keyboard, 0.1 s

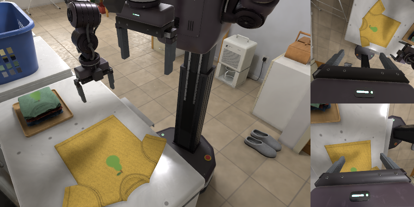R -217 495 631, 3 100 0, 76 -2 65, 110. L -21 239 422, 0 100 0, -83 0 56, 110. Base. Camera 665, 0 66 75, 100 0 0

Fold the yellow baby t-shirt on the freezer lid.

R> a1 r1 s1 j1
